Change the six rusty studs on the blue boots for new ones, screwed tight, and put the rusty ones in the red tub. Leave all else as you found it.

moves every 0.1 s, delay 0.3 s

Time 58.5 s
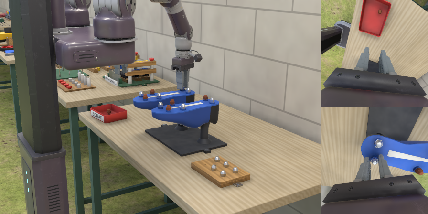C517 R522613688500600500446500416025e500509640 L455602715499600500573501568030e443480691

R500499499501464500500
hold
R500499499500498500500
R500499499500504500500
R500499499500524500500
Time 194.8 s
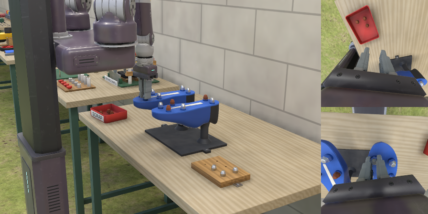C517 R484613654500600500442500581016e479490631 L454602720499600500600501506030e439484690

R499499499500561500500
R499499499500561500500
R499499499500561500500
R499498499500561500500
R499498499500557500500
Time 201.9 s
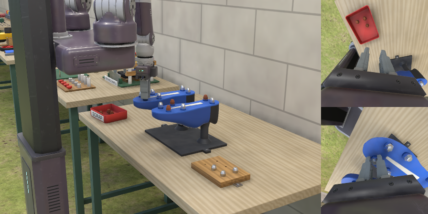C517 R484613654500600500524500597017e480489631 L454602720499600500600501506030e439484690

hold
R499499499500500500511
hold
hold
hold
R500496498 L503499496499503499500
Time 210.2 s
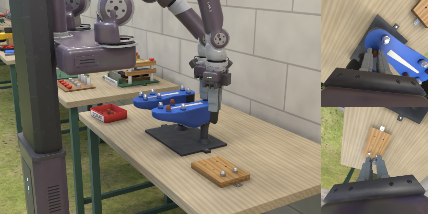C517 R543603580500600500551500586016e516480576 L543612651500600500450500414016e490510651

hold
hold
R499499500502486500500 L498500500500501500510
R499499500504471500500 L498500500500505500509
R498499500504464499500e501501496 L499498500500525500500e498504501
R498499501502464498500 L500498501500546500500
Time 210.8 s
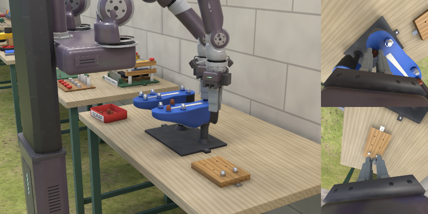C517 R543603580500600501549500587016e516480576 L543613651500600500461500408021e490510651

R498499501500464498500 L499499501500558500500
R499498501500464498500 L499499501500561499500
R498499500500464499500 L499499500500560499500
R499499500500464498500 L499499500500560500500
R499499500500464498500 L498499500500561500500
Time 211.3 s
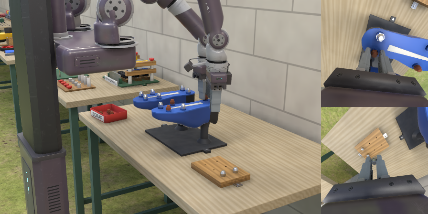C517 R543603580499600504481496598016e515481574 L543613651500600500408500461025e489510651

R499499501500464498500 L498499501500561500500
R498499501500464498500 L498499501500560500500
R498499500500464498500 L498499500500560500500
R499499500500464498500 L499499500500561499500
R499498500500464498500e501501500 L499499500500561499500e498503500
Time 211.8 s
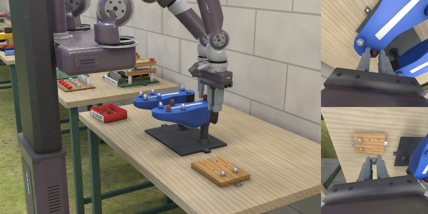C517 R543603580499600504430497571016e515481574 L543613651500600500416500555025e490510652

R498499500500463498500 L499499501500561500500
R498499501500463498500 L499499501501561500500
R499499501500464498500 L499499501501561499500
R499499500500464499500 L498499500500561499500
R498499500500464499500 L498499500500560500500
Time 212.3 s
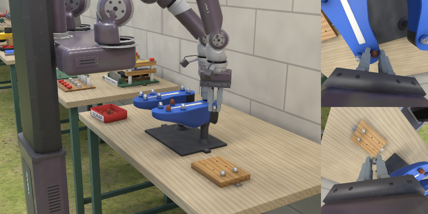C517 R543603579500600504401499514016e514481574 L543613651499600499510501600025e489511652

R499499500501464498500 L498499500500560500500
R499499501501464498500 L498499500501561500500
R498499500500464498500 L499499501501561499500
R498498500500464498500e500501501 L499499500500561499500e498503500
R499498501500464498500 L499499500500561500500
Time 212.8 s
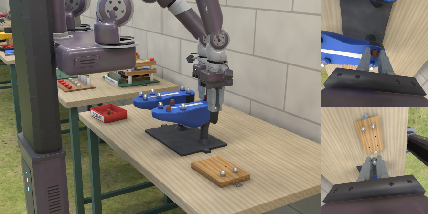C517 R543603580499600505413502451016e513482574 L543613651499600499593501538025e490510652

R499499501498464498500 L498499500500561500500
R499499500496466498500 L499499501500556499475
R498499500497478499500 L499499501500536499500
hold
L498499500500502500500
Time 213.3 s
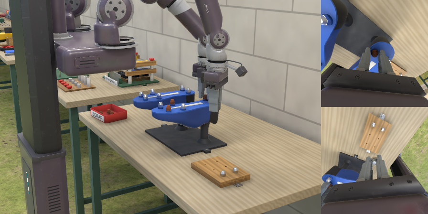C517 R543603580500600502461502408016e512482574 L543613651499600500576500435025e489511651

R499499500 L498499500500496500500
L498499500500476500500
L498499500500453500500
L498499500500441500500
L498499500499439501500
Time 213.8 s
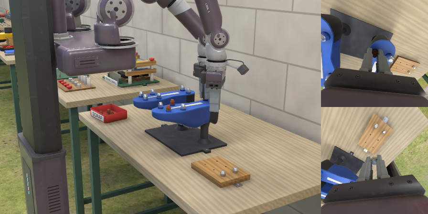C517 R543603580500600501473500404016e512482575 L543613651500600500564500424016e489510652

L498499500499439501500
Re502500500 L498499500500439500500e499503500
L498499500500439500500
L498499500499438500500
L498499500499438500500
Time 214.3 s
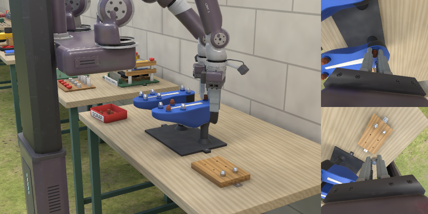C517 R543603580500600501473500404016e512482575 L543613651500600500598500518016e490510652

L498499500499439501500
L498499500499439501500
L498499500499438500500
L498499500499438500500
Re502500500 L498500500499438500500e499504501
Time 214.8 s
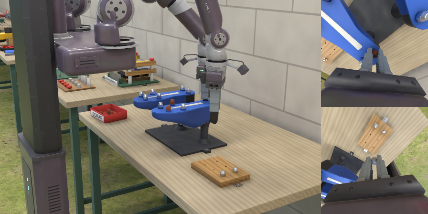C517 R543603580500600501473500404016e513482575 L543613651500600500529500596016e489510651

L498500500499439500500
L498500500499439500500
L498500500499439500500
L498500500499438500500
L498500500499438500500
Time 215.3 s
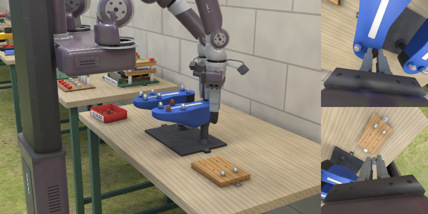C517 R543603580500600501473501404016e513482575 L543612651500600500427500569016e489510651

L498500500499439500500
L498500500499439500500
L498500500499439500500
L498500500499438500500
L498500500500442500500
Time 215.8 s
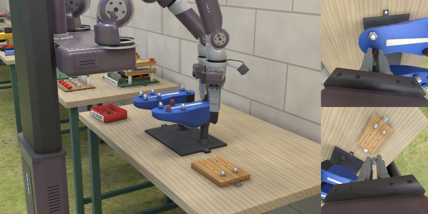C517 R543603580500600501473501404016e513482575 L543612651499600500406500466016e490510651

L498500500500463500500
hold
hold
L498500500500500500500
hold
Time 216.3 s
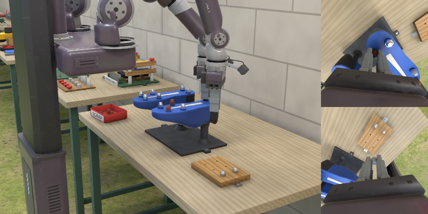C517 R543603580500600501473500404016e513482575 L543612651500600500466500406016e490509651

hold
L498500500499501500510
L498500500499501500509
L499499501500500500500
L499498501
L499499500500504500500
L499499500500525500500
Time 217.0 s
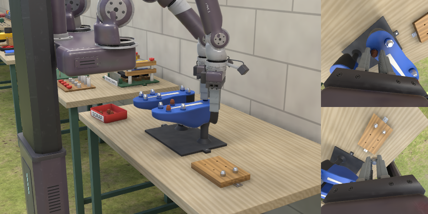C517 R543603580500600501473501404016e513482575 L543613651499600499466499406025e490510652

L499499501500547499500
L499499501500558499500
L499499500500560500500
L498499500500561500500
L499499500500561499500
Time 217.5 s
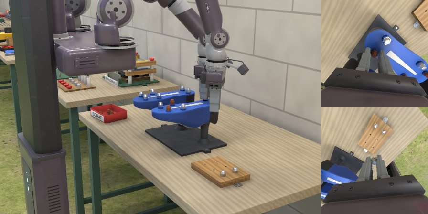C517 R543603580500600501473501404016e513482575 L543613651499600500437499422025e490510652

L498499501500561499500
L499499501500561500500
L499499500500561500500
L499499500500560500500
L498499500500560499500
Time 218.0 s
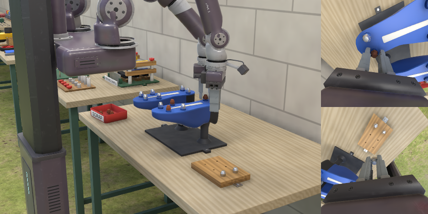C517 R543603580500600501473501404016e513482575 L543613651500600500402500519025e490509652

Re501500500 L498499501500561499500e498503500
L498499501501561499500
L498499501501561500500
L498499500500560500500
L499500500500561500500
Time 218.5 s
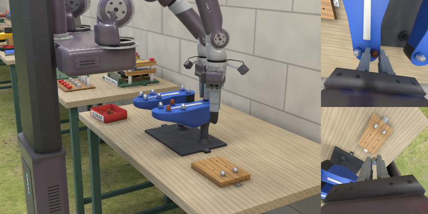C517 R543603580500600501473501404016e513482575 L543613651500600499472501596025e490509652

L499499500500561499500
L499499500501561499500
L499498501501560499500
L499499500500561500500
L498499500500560500500
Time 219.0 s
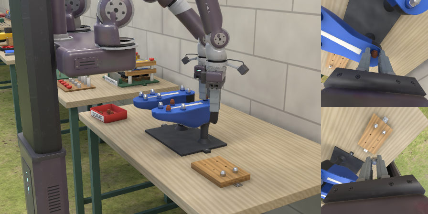C517 R543603580500600501473501404016e513482575 L543613651499600499572501569025e490509652

L498499501500561500500
L499499501500561499500
Re501500500 L499499500500557499475e498503500
L498499500500536499500
L498499500500514500500
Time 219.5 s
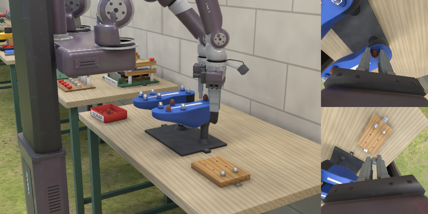C517 R543603580500600501473501404016e513482575 L543613651499600500595501468025e491509652

hold
L498499500500496500500
L498499500500476500500
L498499500500454500500
L498499500500442500500
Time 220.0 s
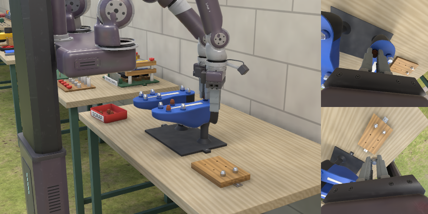C517 R543603580500600501473501404016e513481575 L543613651499600499565500424016e490510652

L498499500500439500500
L498499500500439501500
L498499500499439501500
L498499500499439500500
L498499500500439500500
